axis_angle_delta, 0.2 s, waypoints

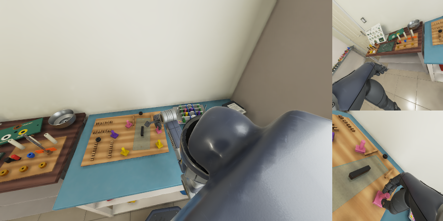R 429 -425 57, 0 0 -100, 89 -46 0, 12, tips 15 32 124, 24 58 125, 6 60 125, -10 40 66, -21 39 59. L 354 394 374, 0 0 -100, -100 0 0, 96, tips 15 12 123, 21 -106 124, 4 -106 125, -13 -107 122, -28 -104 102. Base. Head -52 44. Camera 83 -64 692, 44 -57 -70, -79 -62 0

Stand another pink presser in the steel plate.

right position: 0.0 0.0 0.1; rotation: 0.24 -0.39 -0.89 0.2; gripper: 0.0; thumb: 0.1 0.5 -0.1; index: -0.1 -0.4 -0.1; middle: 0.0 -0.3 -0.1; ring: 0.0 0.0 0.0; little: 0.0 0.0 0.0
left position: 0.0 -0.1 0.0; rotation: 0.52 -0.86 0.02 0.1
base: 0.0 0.0 0.0
